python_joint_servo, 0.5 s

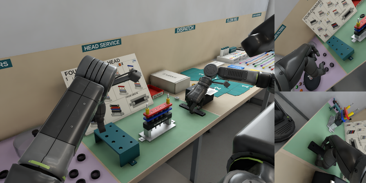R joints 80 65 -70 91 115 -75 -71, 484 -300 847, 9 0 -100, -1 100 0, 14, tips 18 26 107, 18 67 108, 6 44 64, -10 41 58, -21 40 52. L joints 121 69 -80 120 88 -85 43, 442 267 1054, 0 0 -100, -99 17 0, 16, tips 17 -25 106, 17 -69 107, 6 -43 74, -10 -41 66, -22 -39 60. Torso joints 199. Base. Camera -10 476 1390, 70 -57 -43, -64 -77 -4
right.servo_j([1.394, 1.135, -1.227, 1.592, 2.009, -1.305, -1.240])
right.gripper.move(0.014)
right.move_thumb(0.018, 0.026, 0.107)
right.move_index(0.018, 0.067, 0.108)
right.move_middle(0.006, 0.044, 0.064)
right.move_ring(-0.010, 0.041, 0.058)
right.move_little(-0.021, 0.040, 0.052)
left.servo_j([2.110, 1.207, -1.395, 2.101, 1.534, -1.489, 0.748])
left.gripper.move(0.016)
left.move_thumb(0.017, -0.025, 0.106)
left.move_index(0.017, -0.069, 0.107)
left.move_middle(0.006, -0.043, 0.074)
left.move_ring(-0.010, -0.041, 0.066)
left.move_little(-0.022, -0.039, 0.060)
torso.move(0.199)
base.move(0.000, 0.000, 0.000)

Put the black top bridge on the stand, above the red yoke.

right.servo_j([1.399, 1.102, -1.227, 1.578, 1.995, -1.300, -1.222])
right.gripper.move(0.000)
right.move_thumb(0.018, 0.028, 0.106)
right.move_index(0.018, 0.064, 0.107)
right.move_middle(0.006, 0.045, 0.062)
right.move_ring(-0.011, 0.042, 0.057)
right.move_little(-0.022, 0.042, 0.051)
